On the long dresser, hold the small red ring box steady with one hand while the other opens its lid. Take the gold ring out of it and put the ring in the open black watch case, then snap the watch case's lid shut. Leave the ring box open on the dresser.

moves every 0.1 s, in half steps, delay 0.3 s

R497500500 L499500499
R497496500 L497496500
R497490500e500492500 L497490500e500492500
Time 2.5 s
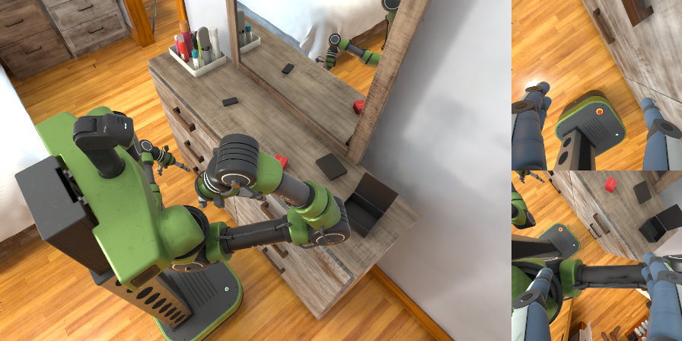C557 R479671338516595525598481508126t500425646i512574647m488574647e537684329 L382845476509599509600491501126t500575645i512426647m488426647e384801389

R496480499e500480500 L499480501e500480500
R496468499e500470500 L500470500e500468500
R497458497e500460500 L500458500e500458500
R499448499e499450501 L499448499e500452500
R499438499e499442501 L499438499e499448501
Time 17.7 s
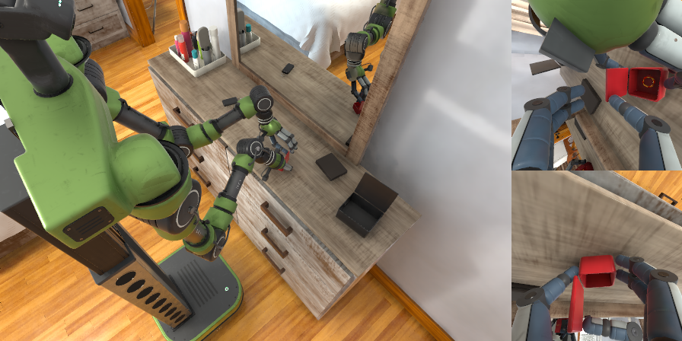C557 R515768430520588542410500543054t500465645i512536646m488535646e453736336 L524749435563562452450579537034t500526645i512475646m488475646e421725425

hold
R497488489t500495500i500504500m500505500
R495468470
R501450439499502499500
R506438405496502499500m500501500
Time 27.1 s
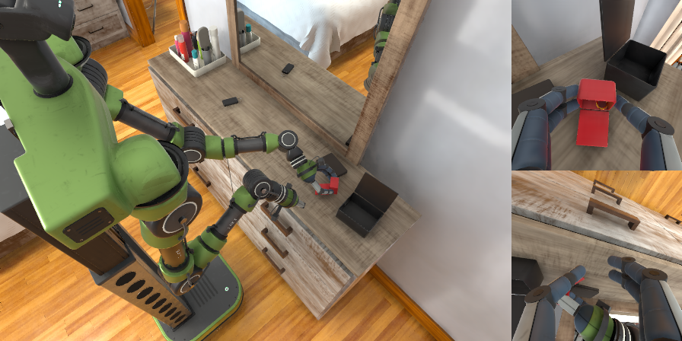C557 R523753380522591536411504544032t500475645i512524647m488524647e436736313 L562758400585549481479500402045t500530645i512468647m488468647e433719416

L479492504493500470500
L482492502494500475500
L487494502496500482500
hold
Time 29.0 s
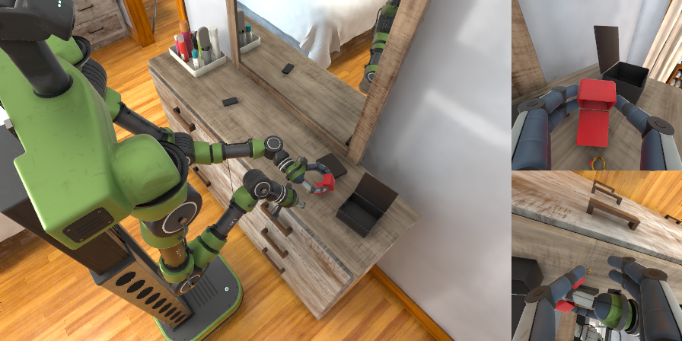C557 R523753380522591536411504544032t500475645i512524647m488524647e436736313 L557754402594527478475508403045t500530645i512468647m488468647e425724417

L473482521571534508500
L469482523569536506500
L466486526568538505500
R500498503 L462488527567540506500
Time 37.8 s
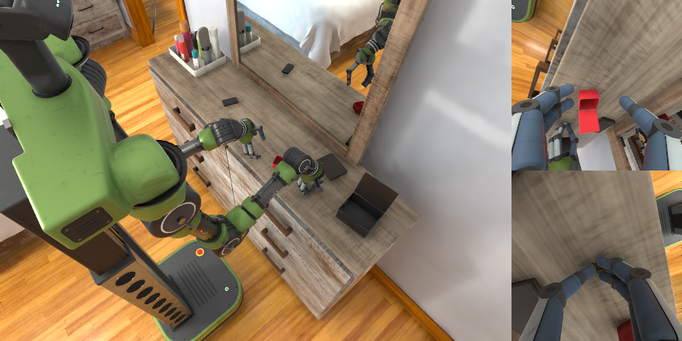C557 R543770402500600500405500467002t500489645i512508648m488507647e465734340 L495752442541591508535476591065t500542645i512460647m488460647e386737410

R499504499
Rt500508497
hold
Rm500495498
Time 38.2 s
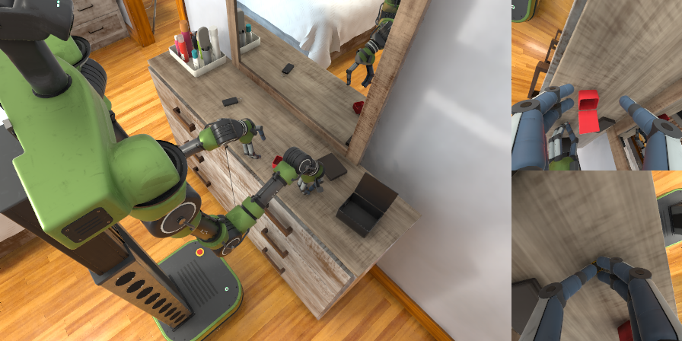C557 R544770402500600500405500467000t500491645i512509647m488507646e465734340 L496752442541591508535476591065t500542645i512460647m488460647e387737410

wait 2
R499500499
R499494499
R501480496500506500500
R508464491500514500500
R521446481500526500500
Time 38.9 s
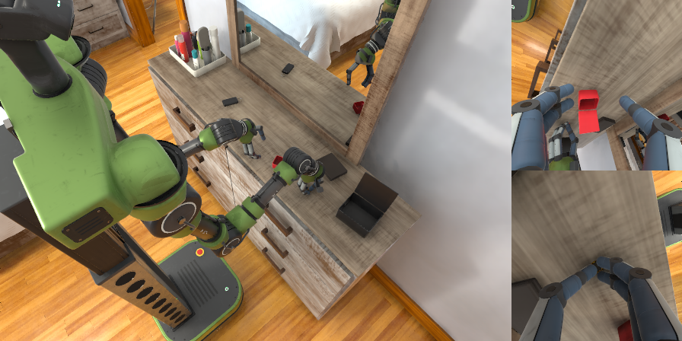C557 R544770402500600500405500467000t500491645i512508647m488507646e465734340 L496752442541591508535476591065t500542645i512460647m488460647e387737410

R535436470500538500500
R556430454500550500500
R576428440500558500500
R594434427500562500500
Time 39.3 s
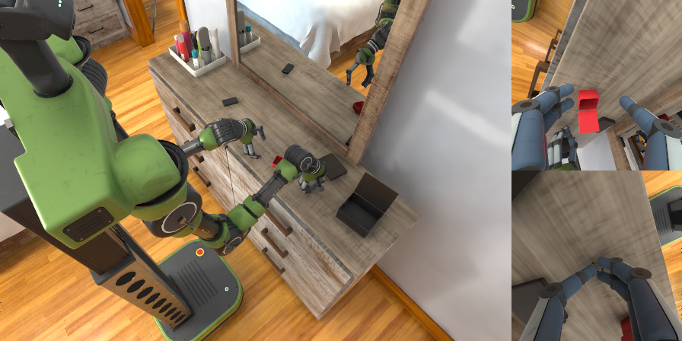C557 R546764401500600500403500476000t500491645i512508647m488507646e468733342 L496752442541591508535476591065t500542645i512460647m488460647e386737410

R605442418500564500500
R611456413499566501500
R611468413497566500500
R607484417497566500500
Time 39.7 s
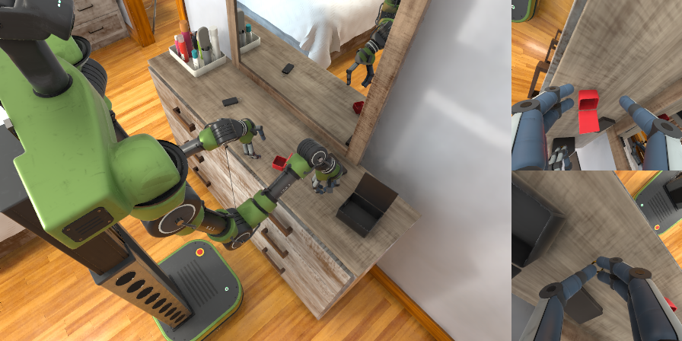C557 R559753391500600501400500509000t500491645i512508647m488507646e478729345 L496752442541591508535476591065t500542645i512460647m488460647e386737410

R595496426499566499500
R573508443499560499500
R546514461499550499500
R522512480499532499500
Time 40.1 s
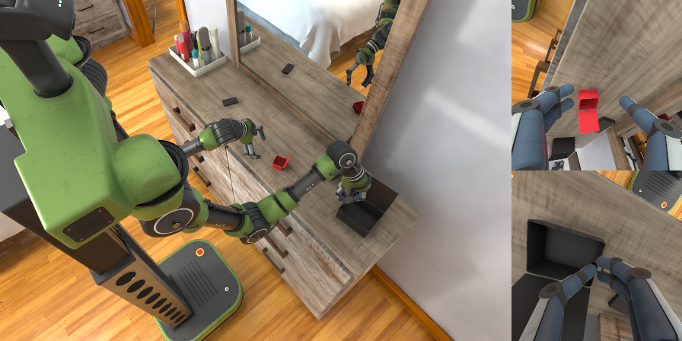C557 R577748376499600500411499546000t500491645i512508647m488507646e492722346 L496752442541591508535476591065t500542645i512460647m488460647e386737410

hold
hold
hold
hold
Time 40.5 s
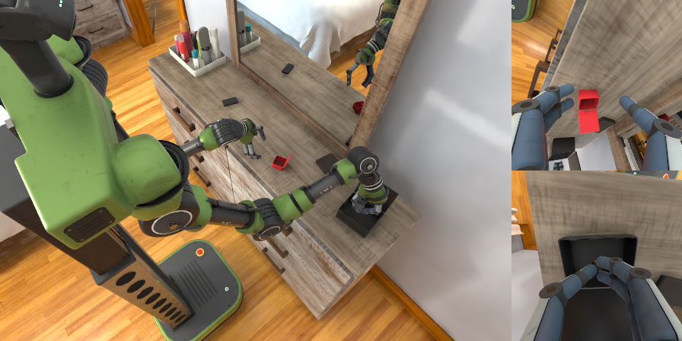C557 R586750369499600500427499568000t500491645i512508647m488507646e498719346 L496752442541591508535476591065t500542645i512460647m488460647e386737410

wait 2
R496500501
hold
R496498501
hold
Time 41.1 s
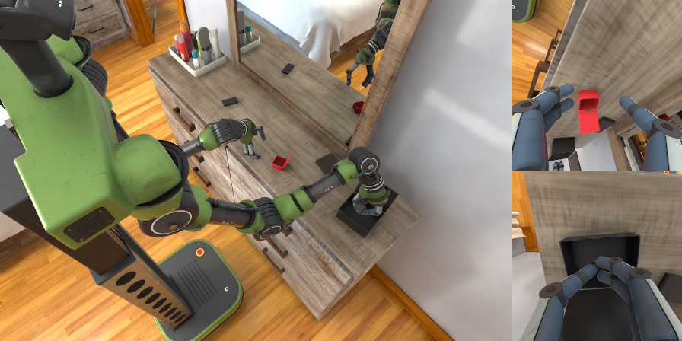C557 R586751370499600500427500569000t500491645i512508647m488507646e498719347 L496752442541591508535476591065t500542645i512460647m488460647e386737410

hold
R497516500
R497538500
R497562500
R497572500
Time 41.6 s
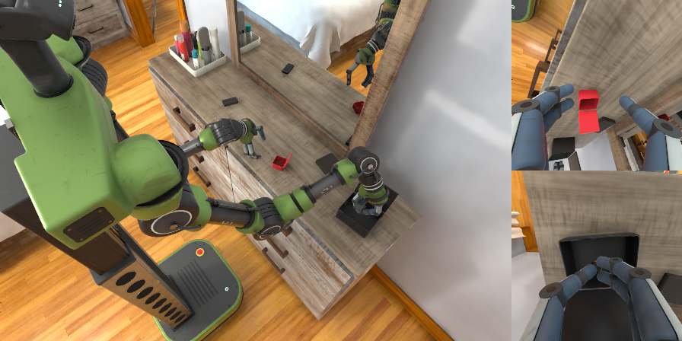C557 R586752370499600500427500569000t500491645i512508647m488507646e498719347 L496752442541591508535476591065t500542645i512460647m488460647e386737410

R497570500
R497562500
R497546500
R497532500i500492497
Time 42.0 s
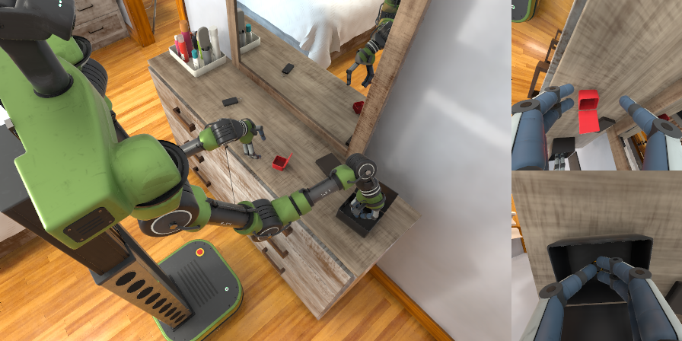C557 R586762370499600500427499568000t500491645i512508647m488507646e496720346 L496752442541591508535476591065t500542645i512460647m488460647e386737410

R497516500t500504498i500496498m500499499
R496506499t500497499i500503499m500505500
Rt500492501i500508500m500509501
Rt500490501i500508500m500510501
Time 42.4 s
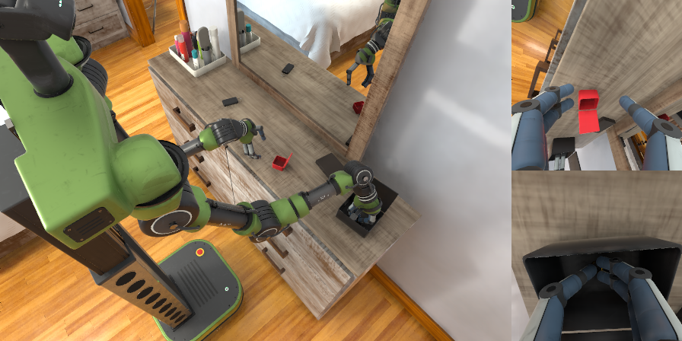C557 R586769370500600500427500568000t500491645i512508647m488507646e495721345 L496752442541591508535476591065t500542645i512460647m488460647e386737410

Rt500490502m500508501
Rt500493501i500504500
Rt500494501
R499500499t500495501i500501500m500502500
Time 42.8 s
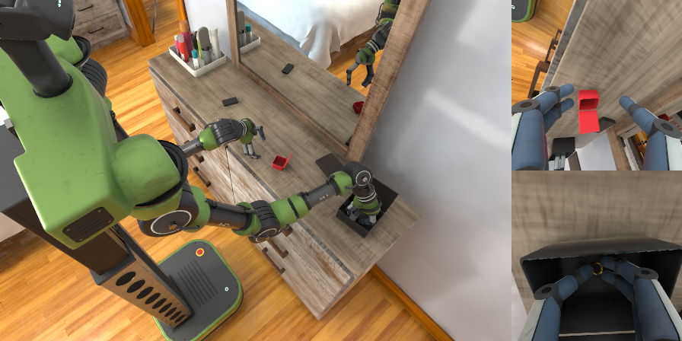C557 R586769370500600500427500568014t500485645i512515646m488516646e495721345 L496752442541591508535476591065t500542645i512460647m488460647e386737410

R499488499
R499472499t500501500i500499500m500499500
R499442499t500506498i500496499m500495499
R499418499t500510497i500494498m500493498
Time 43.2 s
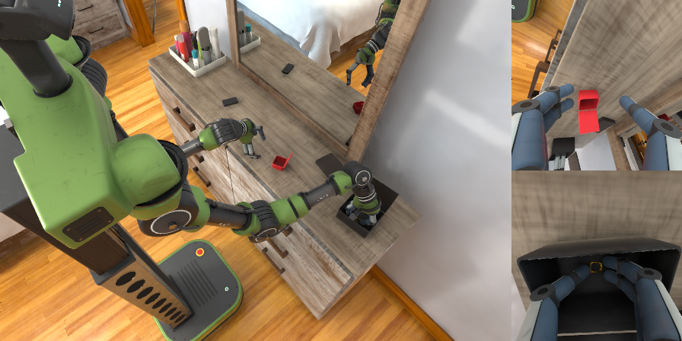C557 R586768370500600500427500568021t500480646i512517646m488518646e495721345 L496752442541591508535476591065t500542645i512460647m488460647e386737410

R497408500t500508497m500494498
R497414500t500497501i500503501m500502501
R497440500
hold
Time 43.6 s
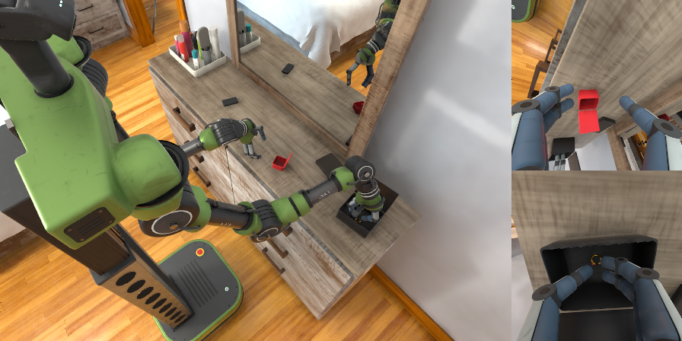C557 R586756370500600500427500569006t500489643i512512645m488512645e496720346 L496752442541591508535476591065t500542645i512460647m488460647e386737410

hold
Rt500499501
hold
hold
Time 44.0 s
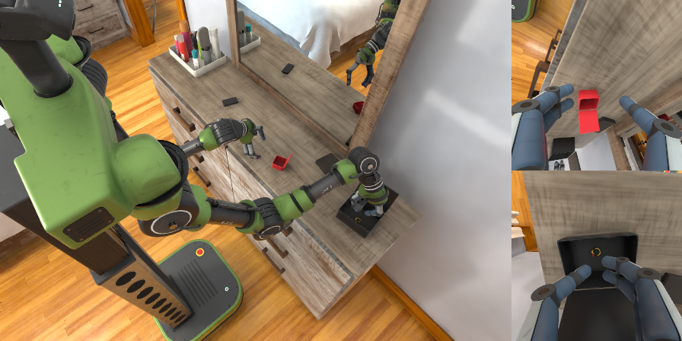C557 R586751370499600500427500568017t500482645i512517646m488516647e498719347 L496752442541591508535476591065t500542645i512460647m488460647e386737410

R501462507498512487500
R509426517500526475500
R524390535500538463500
R539382552500544458500
R554394573498546453500
R567420586497546455500
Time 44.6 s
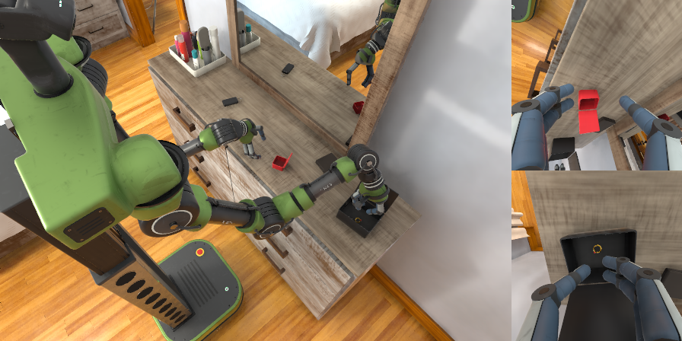C557 R588742372510599499436507576017t500482646i512517646m488516647e498717349 L496752442541591508535476591065t500542645i512460647m488460647e386737410

R574458593497538463500
R573492586500528475500
R554524562500514486500
R530544535
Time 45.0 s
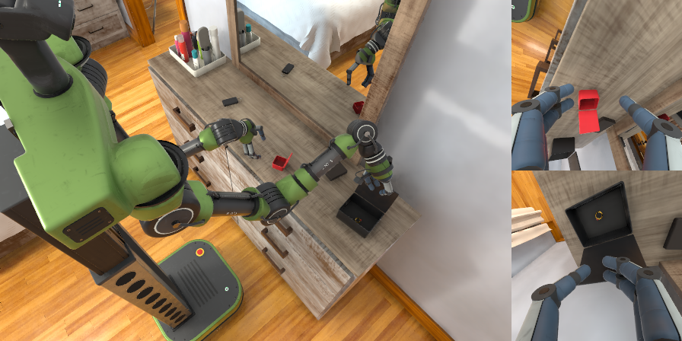C557 R599727385534594492461522590017t500482646i512517646m488516647e505707361 L496752442541591508535476591065t500542645i512460647m488460647e386737410

R504552507
R487548487
R473528473
R464508465
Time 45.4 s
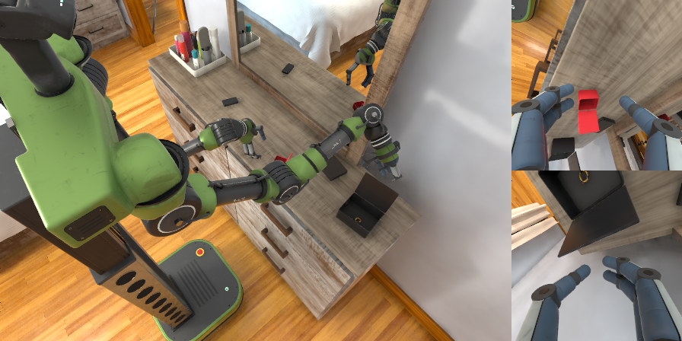C557 R607733393539592489469525592017t500482646i512517646m488516647e509699366 L496752442541591508535476591065t500542645i512460647m488460647e386737410

R454492458
R446488450
R437494438
R429502430
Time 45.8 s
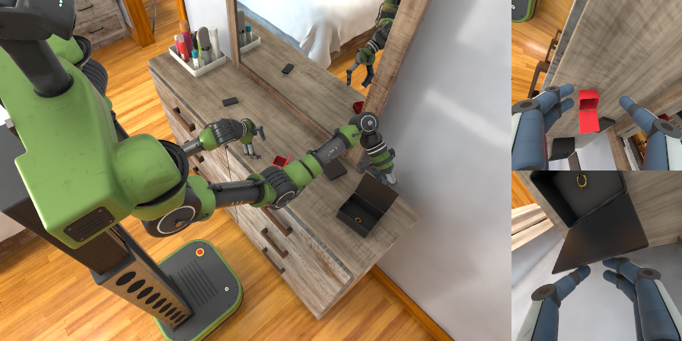C557 R602736388539591489468524592017t500482646i512517646m488516647e504706362 L496752442541591508535476591065t500542645i512460647m488460647e386737410

R426522427
R427540429
R436558437
R447566448
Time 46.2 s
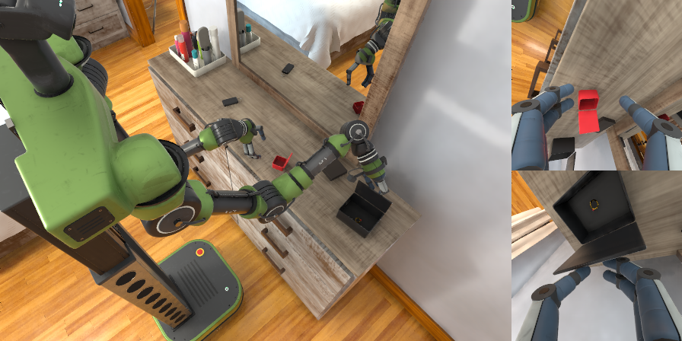C557 R591736377539591490468524592017t500482646i512517646m488516647e495717355 L496752442541591508535476591065t500542645i512460647m488460647e386737410

R460566464
R473558476
R484544487
R490528493
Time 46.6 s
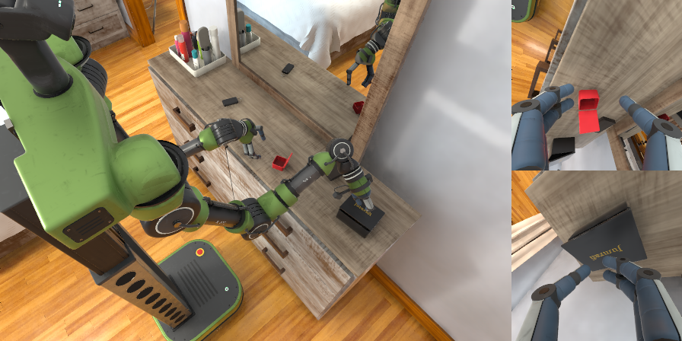C557 R582746368539592489468524592017t500482646i512517646m488516647e485726347 L496752442541591508535476591065t500542645i512460647m488460647e386737410

R494514497
hold
hold
Ri500503502
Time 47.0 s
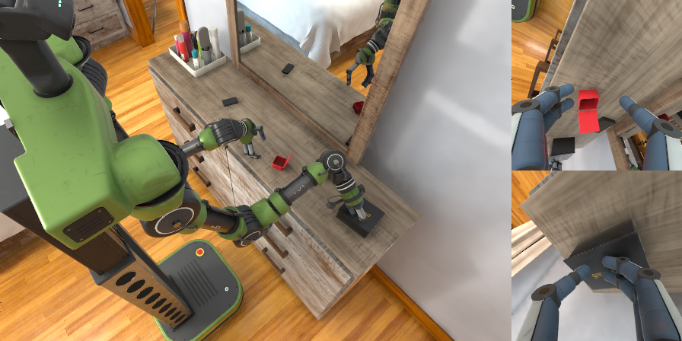C557 R580752367539591489468524592016t500482646i512515646m488516647e482728345 L496752442541591508535476591065t500542645i512460647m488460647e386737410

hold
Ri500504503
R497496497t500492500i500514503m500509500
R496482496t500483500i500524502m500517500
R489458494t500480500i500532501m500520500
R479432493i500532499
R467412490i500513499m500508500
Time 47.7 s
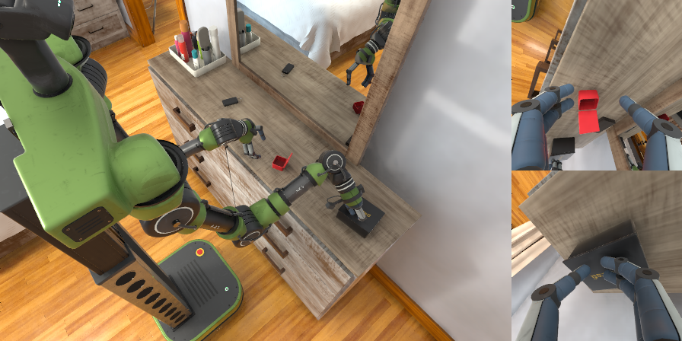C557 R580752366539592489468524592023t500478646i512516646m488520647e482728345 L495752442541591508535476591065t500542645i512460647m488460647e386737410

R459402488i500498500
R457408486i500491500
R462420488
R473444490
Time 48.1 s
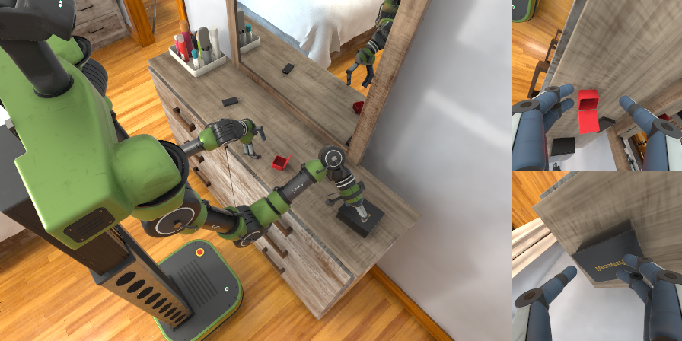C557 R577741365539592490468524592063t500461646i512547646m488537647e482728345 L496752442541591508535476591065t500542645i512460647m488460647e386737410

R483468495
hold
hold
hold
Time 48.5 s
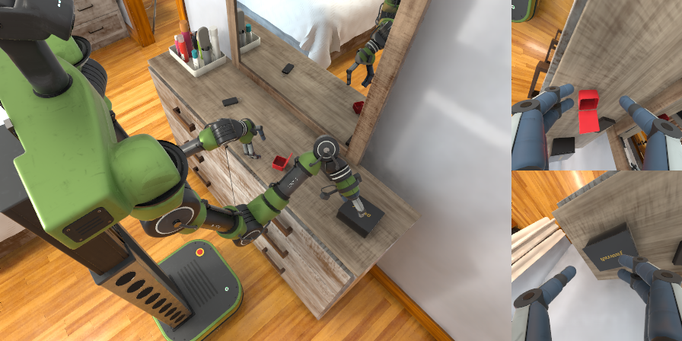C557 R571729363539591490468524592060t500461646i512539646m488538647e482727346 L495752442541591508535476591065t500542645i512460647m488460647e386737410

hold
hold
hold
hold
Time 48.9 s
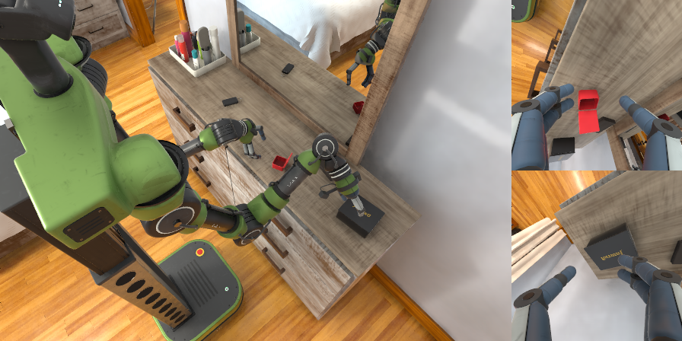C557 R571728363539592489468524592060t500461646i512539646m488538647e482727346 L496752442541591508535476591065t500542645i512460647m488460647e386737410

hold
hold
hold
hold
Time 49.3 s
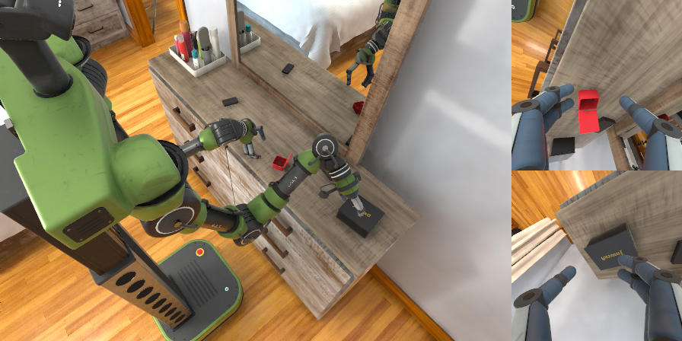C557 R571728363539592489468524592060t500461646i512539646m488538647e482727346 L496752442541591508535476591065t500542645i512460647m488460647e386737410

hold
hold
hold
hold
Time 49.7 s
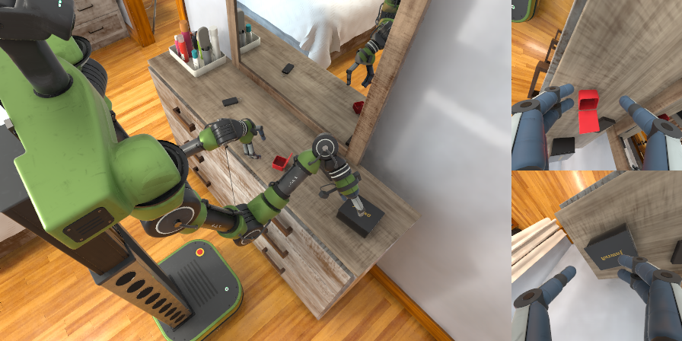C557 R571728363539592489468524592060t500461646i512539646m488538647e482727346 L496752442541591508535476591065t500542645i512460647m488460647e386737410

done
